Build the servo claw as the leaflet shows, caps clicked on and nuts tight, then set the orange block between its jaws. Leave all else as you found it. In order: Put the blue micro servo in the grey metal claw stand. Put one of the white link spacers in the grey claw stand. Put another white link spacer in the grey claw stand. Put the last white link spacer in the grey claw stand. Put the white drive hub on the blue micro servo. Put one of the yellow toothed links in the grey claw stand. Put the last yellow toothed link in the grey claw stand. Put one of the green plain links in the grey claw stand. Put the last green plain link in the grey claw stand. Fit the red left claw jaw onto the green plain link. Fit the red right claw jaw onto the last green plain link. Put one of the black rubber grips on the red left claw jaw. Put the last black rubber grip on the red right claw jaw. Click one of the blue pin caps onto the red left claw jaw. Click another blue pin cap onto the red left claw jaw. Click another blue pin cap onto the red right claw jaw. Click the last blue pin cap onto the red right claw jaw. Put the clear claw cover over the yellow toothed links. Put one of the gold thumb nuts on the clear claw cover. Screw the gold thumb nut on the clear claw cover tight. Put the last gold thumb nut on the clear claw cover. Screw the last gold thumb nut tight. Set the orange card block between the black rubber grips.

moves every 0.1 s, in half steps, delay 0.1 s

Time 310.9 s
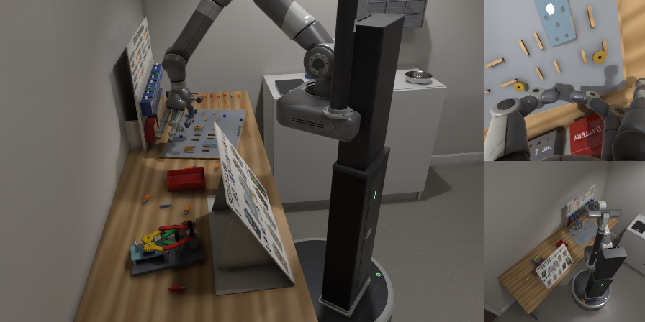C529 R433666626502600502454502411018t500478658i530624657m500520660r470625657e501526616

R489504606501472501500
R490506607501472501500
R490506607501472501500
R490506607503472500500
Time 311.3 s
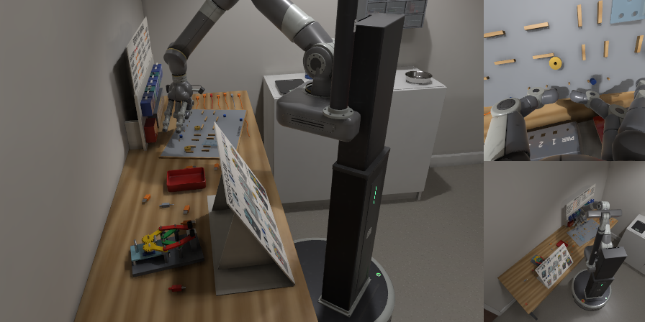C529 R431667647501600502472502404018t500478658i530624657m500520660r470625657e503532626

R490506604503474500500
R490506602500474500500
R493504590500476500500
R496502572501482501500
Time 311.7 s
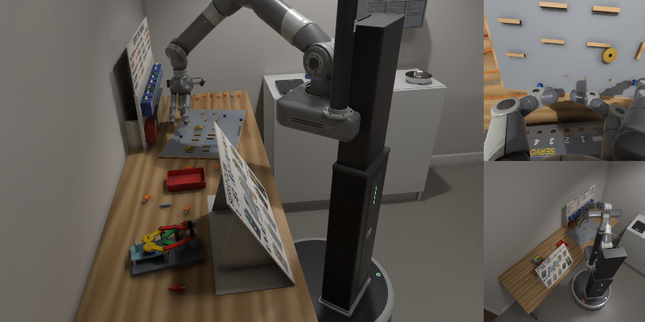C529 R429669670501600502493502400018t500478658i530624657m500520660r470625657e504542636

R495502551501486501500
R497502532503492500500
R498502521503496500500
R498500510501496501500
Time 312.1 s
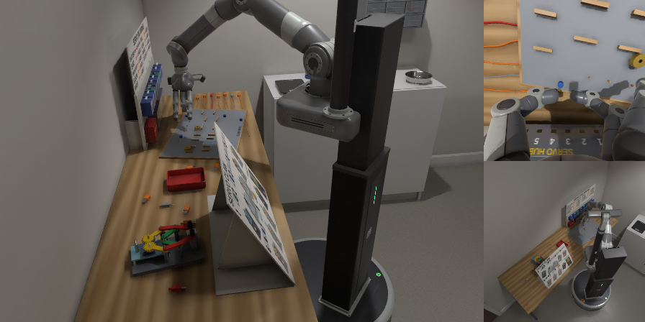C529 R428669680500600503502503400018t500478658i530624657m500520660r470625657e504549641

R500500506
R498498504
hold
R500500500
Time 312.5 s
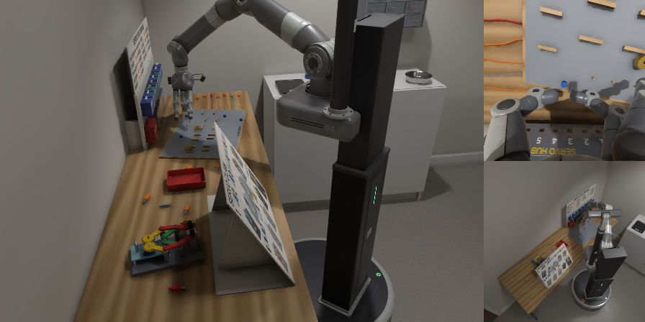C529 R428669681500600503504503400018t500478658i530624657m500520660r470625657e504549642

hold
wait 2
R500512500
R500524500
R500532500
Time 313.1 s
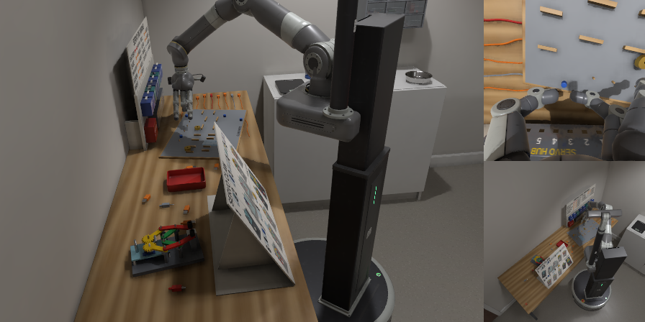C529 R428670681500600503504503400018t500478658i530624657m500520660r470625657e504550642

R500532500500498500500
R500526500
R500518500500500500500
hold
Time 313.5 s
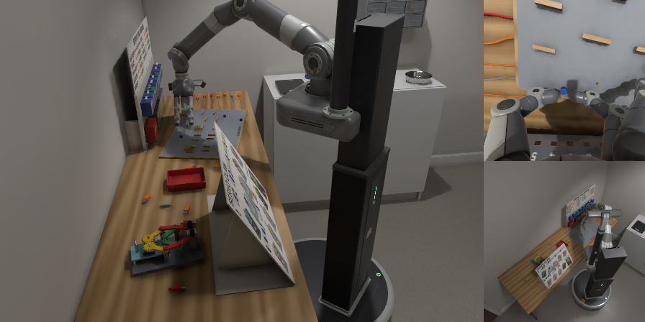C529 R428677682500600503504503400018t500478658i530624657m500520660r470625657e503554643

R500502500
hold
Rt500504500m500495500
Rt500505500
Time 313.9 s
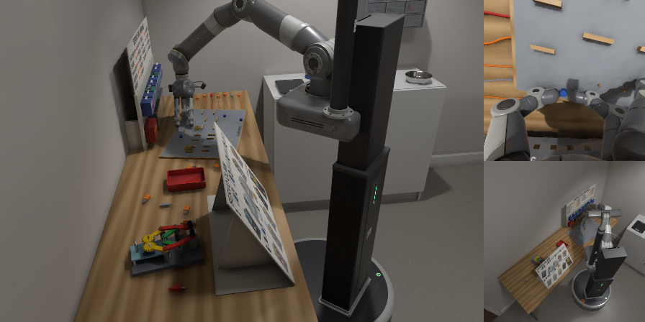C529 R428678681500600503504503400018t500478658i530624657m500520660r470625657e502555643

Rm500495500
Rt500504500m500494500
Rt500503500m500495500
Rt500504500m500494500
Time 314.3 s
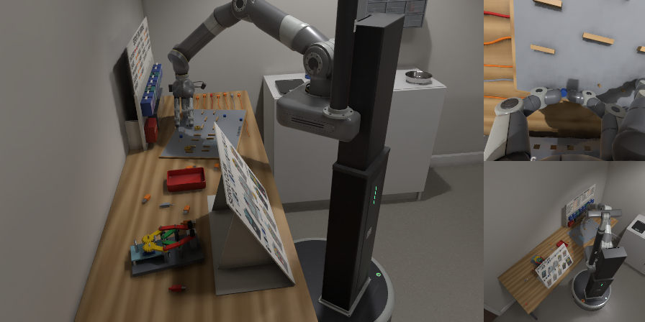C529 R428678681500600503504503400006t500483658i530624657m500513661r470625657e502555643

Rt500500499m500497498r500499500
Rt500502497i500496504m500495496r500496504
Ri500494505r500493506
R500494500t500505498i500493506m500494498r500492506
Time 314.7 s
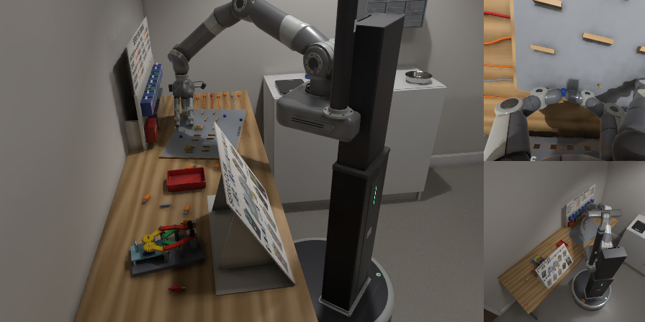C529 R428678681500600503504503400005t500483658i530623658m500512660r470623658e502555643

R500486500t500505498i500493505m500493497r500494505
R500478500i500492506r500499501
R500472500t500506497i500492506m500492496r500501500
R500470500i500492505m500491495r500499501
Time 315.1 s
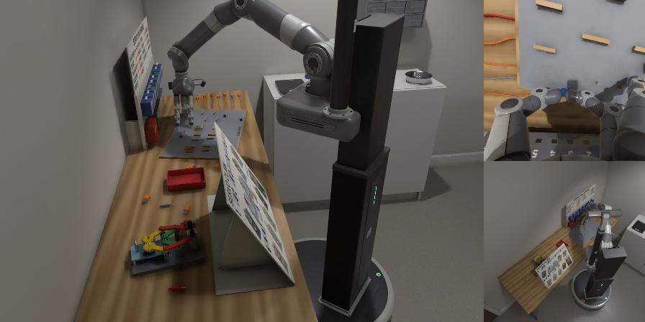C529 R428674681500600503504503400005t500483658i530614666m500512660r470614666e503553643

R501474499i500492505m500490495r500497502
R501486499t500507496i500492505m500489494r500495503
Ri500492505r500495503
Ri500493504r500494504
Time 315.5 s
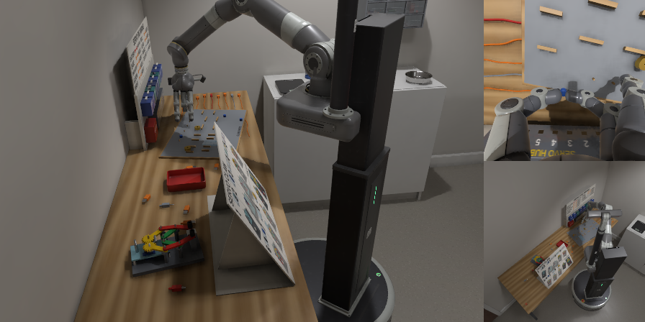C529 R428670681500600503504503400005t500483658i530604672m500512660r470609669e504550642

Rr500493504
R500498497
R501496483
R502496463i500498501r500497502
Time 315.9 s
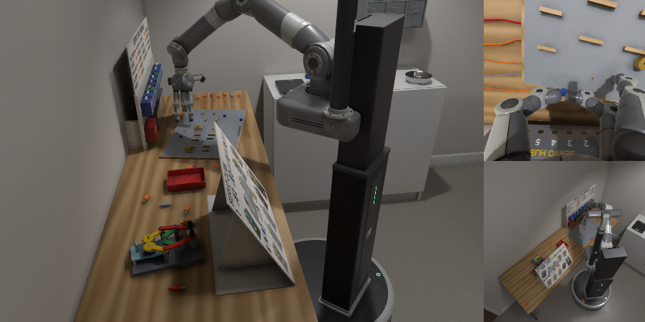C529 R428670681500600503504503400005t500483658i530599675m500512660r470602673e504550642

R503494438r500497501
R505492417
R507490401
R507492393i500499500r500497501
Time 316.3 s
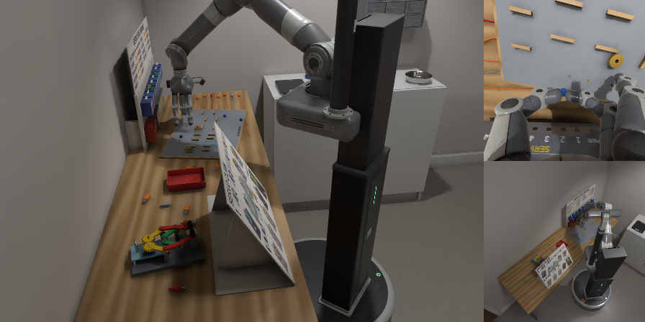C529 R429668666500600503504503400005t500483658i530597676m500512660r470598675e504543637

R507492390
R506492388
R507490390i500498500r500498501
R507490390
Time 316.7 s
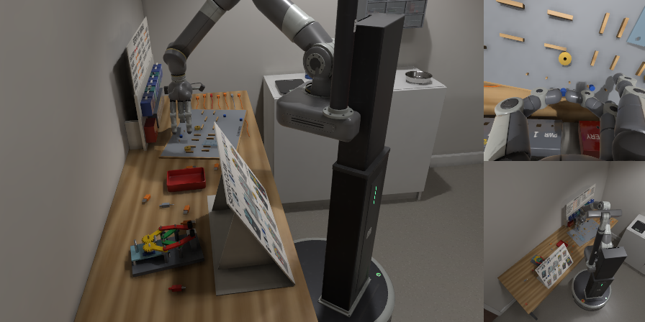C529 R430667641500600503504503400005t500483658i530596676m500512660r470596676e503533627

R507490390
R506492388
R506492388
R506492388
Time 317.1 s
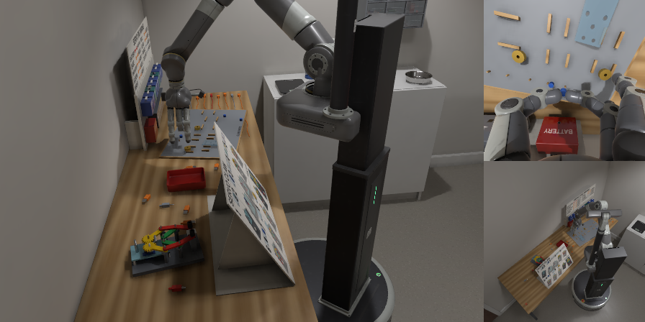C529 R432665616500600503504503400005t500483658i530594676m500512660r470595676e502526616

R507490390
R507490390499502499500
R507492390
R507492390
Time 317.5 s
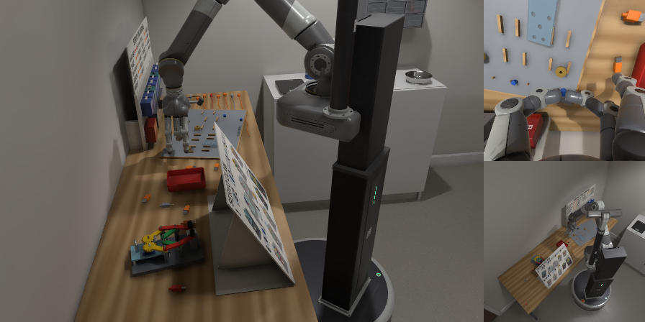C529 R434663592500600503503503400005t500483658i530594676m500512660r470595676e500521604

R507490390
R507492390
R505492390
R505490390
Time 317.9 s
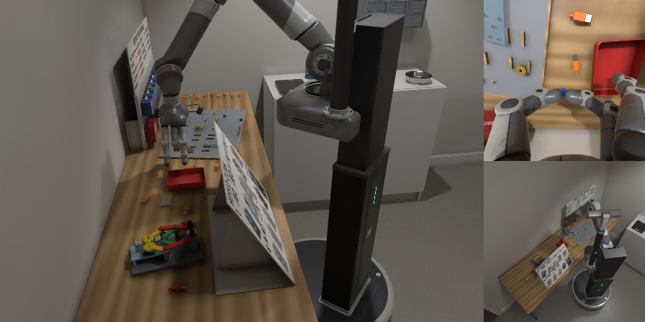C529 R435661567500600503503503400005t500483658i530594676m500512660r470595676e498519592

R507490390
R507492390
R507492390
R507490390
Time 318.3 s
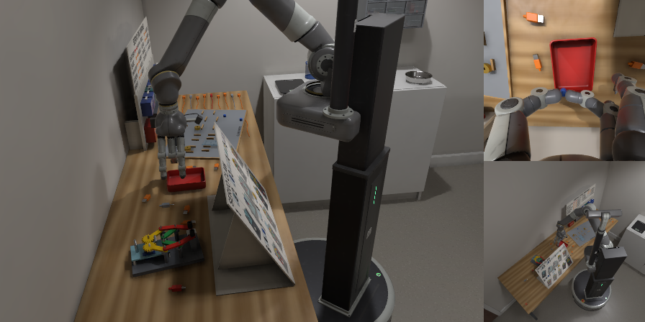C529 R437659539500600503503503400005t500483658i530594676m500512660r470595676e495520576

R507492390
R507492390
R507492390
R506490391
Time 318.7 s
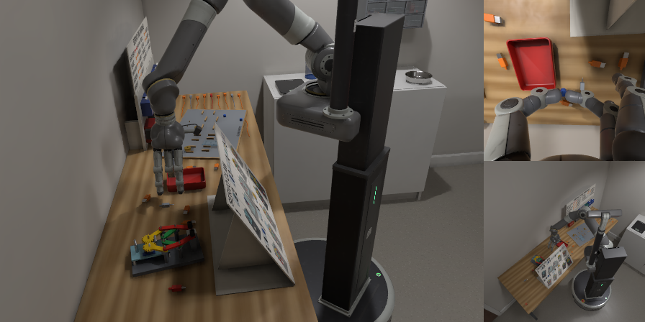C529 R439657518500600503503503400005t500483658i530594676m500512660r470595676e494522567

R507492390
R506490388
R507492390
R507492390
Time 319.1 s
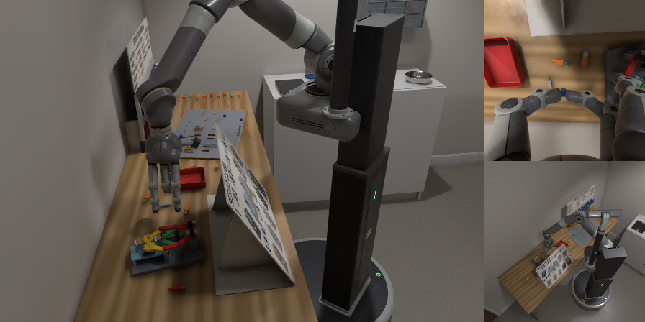C529 R440655493500600503503503400005t500483658i530594676m500512660r470595676e492527553

R506492391499502501500
R507490390m500490495
R507490390
R506492391
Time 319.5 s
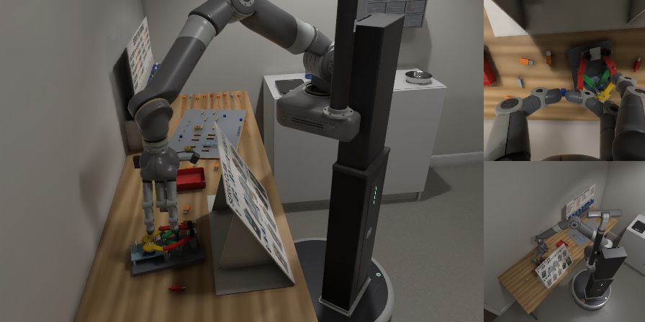C529 R442653466500600503502503400005t500483658i530594676m500512661r470595676e492537535

R506496394
R506502400
R506520424
R503536453
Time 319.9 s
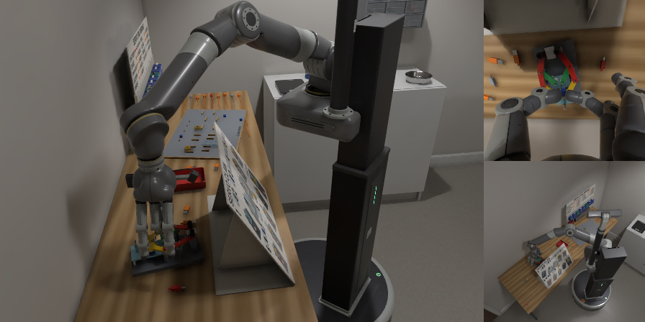C529 R443653446500600503502503400005t500483658i530594676m500512661r470595676e494548523

R501536480
R500526494
R500516500
R499508501
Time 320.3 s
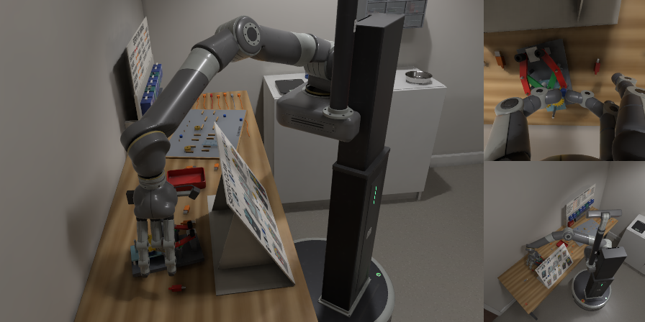C529 R444660441500600503502503400005t500483658i530594676m500512661r470595676e494556517

R499504501
R500502500
hold
R501500501
hold
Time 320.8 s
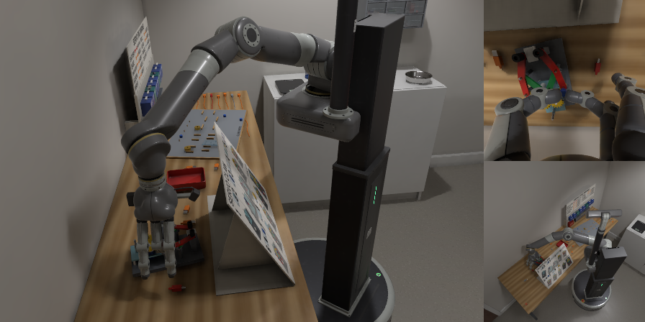C529 R443661441500600503502503400005t500483658i530594676m500512661r470595676e494556517

hold
hold
R500504500
R500508500
R501508501
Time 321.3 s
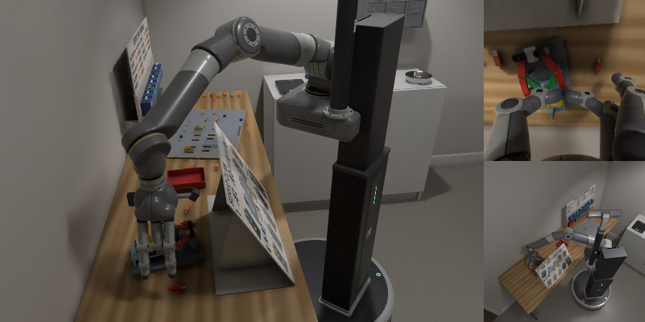C529 R444661441500600503502503400005t500483658i530594676m500512661r470595676e494556517

R501508501
R500508500
R500506500
R500506500
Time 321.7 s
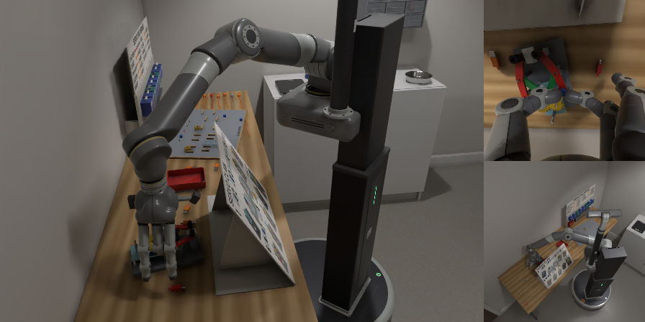C529 R444663442500600503502503400005t500483658i530594676m500512661r470595676e493558517

R500506500
R500508500
R501510501
R501512501
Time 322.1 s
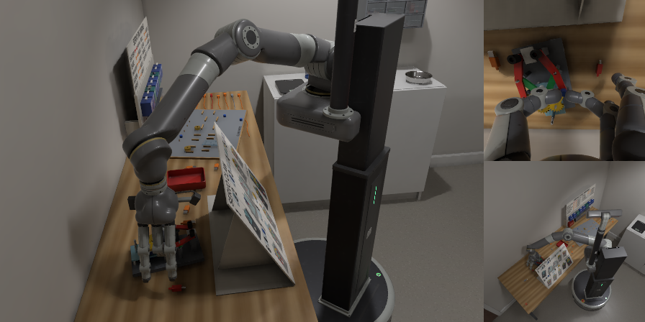C529 R444664441500600502502502400005t500483658i530594676m500512660r470595676e493558517

R501510501
R501508501
R500504500
hold
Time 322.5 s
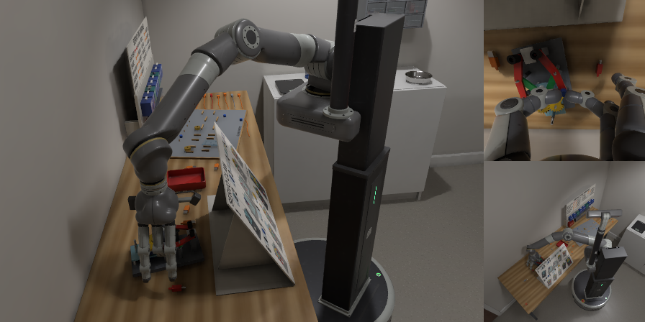C529 R444664441500600502502502400005t500483658i530594676m500512660r470595676e493558517

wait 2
Rt500504498m500495498
Rt500500499m500499500
Rt500498500m500501500
Rt500497500m500503500
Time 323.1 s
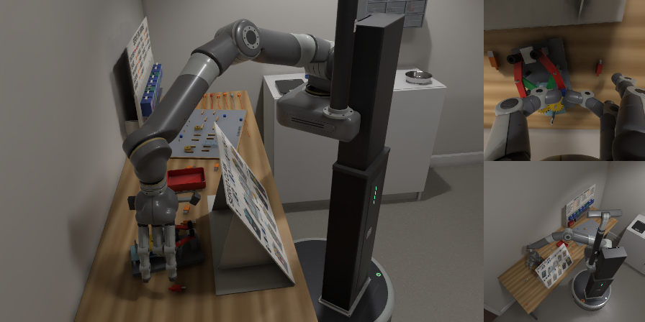C529 R444664441500600503502503400005t500483658i530594676m500512660r470595676e493558517

Rt500496500m500505500
Ri500502499m500505500r500502499
R501500501i500506498m500504500r500505497
Rt500501500i500517491r500516491
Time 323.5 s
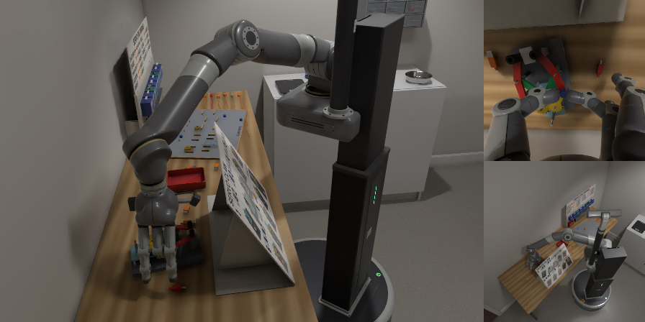C529 R444665441500600503502503400012t500480658i530594676m500516660r470595676e493558517

R500488500t500499500i500520489m500503500r500517490
R500472500i500519488r500516490
R502464520500506500500i500514490r500513491
R505468550500518500500i500508493r500510493
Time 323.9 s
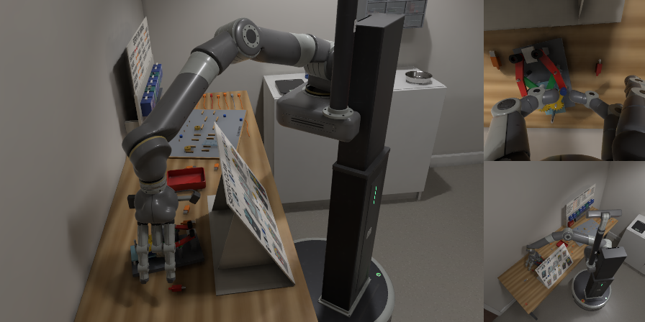C529 R444661442500600503502503400017t500479658i530618663m500519660r470614665e494554518

R507478578500528500500i500505496r500508494
R509492598500536500500i500503497r500505496
R510500608500540497500i500505496
R510502611500540497500
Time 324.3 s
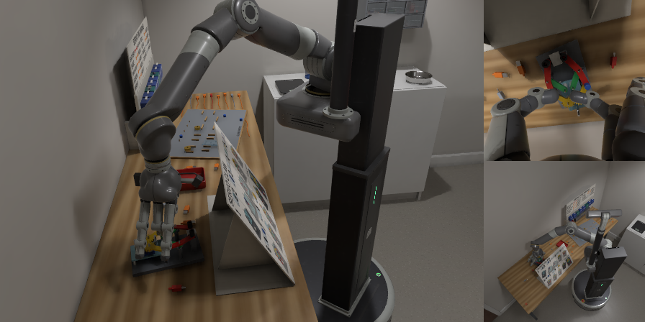C529 R445657460500600502478502402018t500479658i530621660m500520660r470624657e494538532

R510502611500540500500i500503497
R511502609500540500500
R510504611500540500500
R510504611500538500500
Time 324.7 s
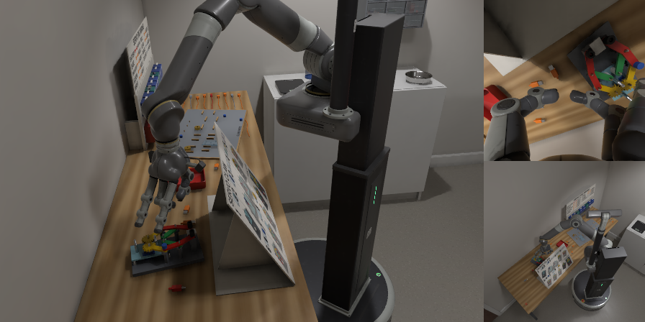C529 R447658485500600501449501414018t500478658i530625657m500520660r470625657e496526545

R510504611500538497500
R511502609500536497500
R511504609501534499500
R513504608501532499500
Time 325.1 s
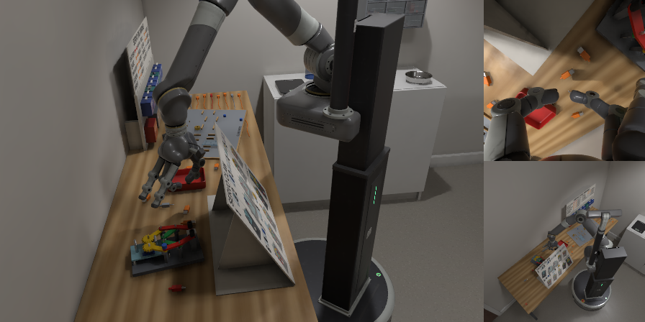C529 R449659506501600500429501429018t500478658i530625657m500520660r470625657e499520554

R513504608500530500500
R512506611500530500500
R514506610501528499500
R514506610501528499500
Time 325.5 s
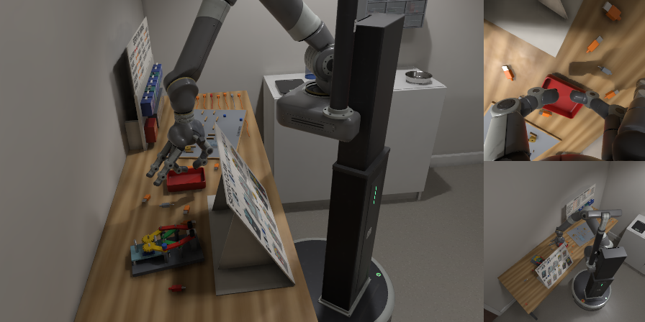C529 R452660530500600500414500449018t500478658i530625657m500520660r470625657e503514564

R514506610501526499500
R515506608500524500500
R514506610500524500500
R515506608501524499500
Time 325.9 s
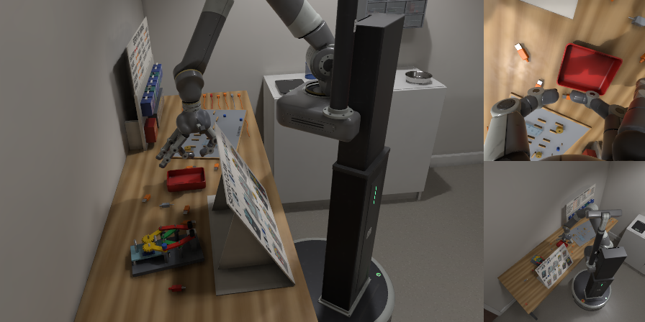C529 R455661555501600500406501467018t500478658i530625657m500520660r470625657e506510574

R515506608501524499500
R515506608501524499500
R515506608500522500500
R515506611500522500500
